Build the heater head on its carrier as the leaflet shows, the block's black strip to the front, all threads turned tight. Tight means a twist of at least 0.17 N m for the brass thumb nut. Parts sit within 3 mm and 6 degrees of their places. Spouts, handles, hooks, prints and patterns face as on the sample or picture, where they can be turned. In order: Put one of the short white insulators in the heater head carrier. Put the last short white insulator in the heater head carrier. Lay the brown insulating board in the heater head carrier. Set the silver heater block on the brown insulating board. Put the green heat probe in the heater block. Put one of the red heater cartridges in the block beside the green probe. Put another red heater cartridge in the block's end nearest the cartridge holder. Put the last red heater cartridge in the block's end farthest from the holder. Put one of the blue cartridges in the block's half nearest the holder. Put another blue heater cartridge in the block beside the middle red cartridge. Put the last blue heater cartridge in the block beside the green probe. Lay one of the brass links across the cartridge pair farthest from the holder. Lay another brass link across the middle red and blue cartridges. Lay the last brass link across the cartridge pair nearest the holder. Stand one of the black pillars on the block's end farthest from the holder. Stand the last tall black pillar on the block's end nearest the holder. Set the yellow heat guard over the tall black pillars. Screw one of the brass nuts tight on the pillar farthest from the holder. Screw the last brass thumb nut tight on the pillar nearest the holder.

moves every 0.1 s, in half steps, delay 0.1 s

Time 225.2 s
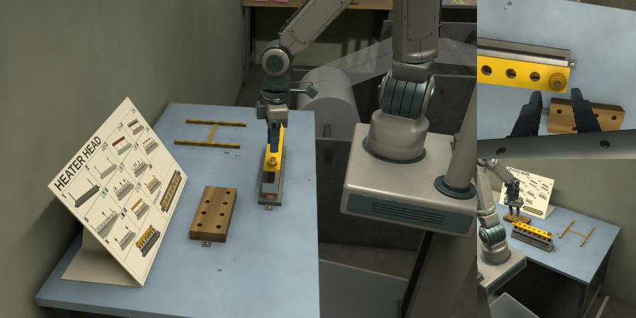C533 R523633474500600501508501400034e585512462

R500484500e511498500
Re503500499
hold
hold
hold
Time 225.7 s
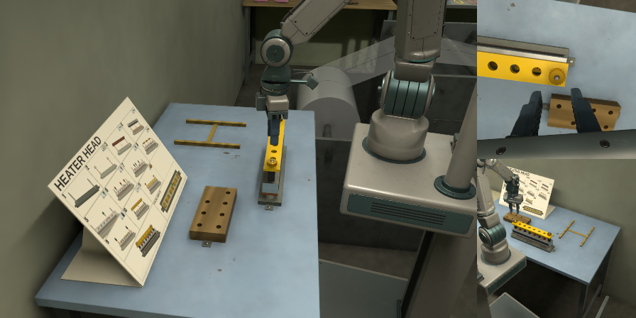C533 R523628474500600501508501400034e588511463

hold
hold
hold
hold
hold
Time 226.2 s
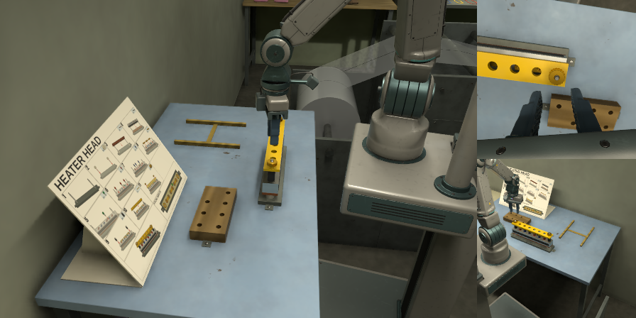C533 R523628474500600501508501400034e588511463

done
